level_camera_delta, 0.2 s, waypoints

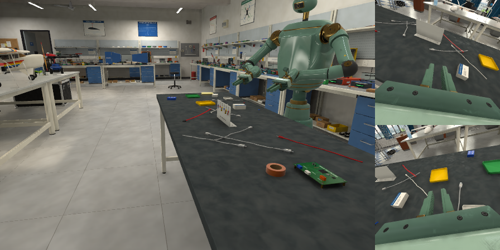R 362 216 1806, -83 41 -38, -41 1 91, 19. L 520 216 1475, -84 40 -37, -41 -1 91, 19. Base. Camera 354, 0 29 96, 100 0 0

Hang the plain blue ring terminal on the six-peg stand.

R501502499493505493500 L500500500 B500500500
